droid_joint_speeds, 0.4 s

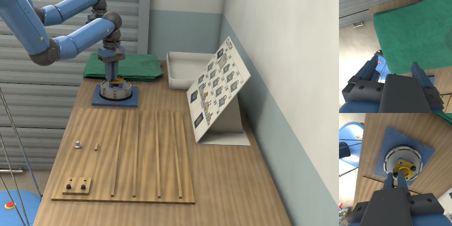R joints -29 24 81 0 -104 -73, 513 27 100, 0 0 -100, 98 21 0, 15. L joints 16 24 86 0 -111 30, 553 352 137, 0 0 -100, 72 -70 0, 94. Torso joints 735. Base. Camera 43 -1519 777, 38 80 -46, 91 -40 7

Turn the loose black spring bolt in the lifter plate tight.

[0.00, 0.00, -0.01, 0.00, 0.00, 0.03, 0.94, 0.00, 0.00, 0.00, 0.00, 0.00, 0.00, 0.00, 0.000, 0.000, 0.000, 0.000]
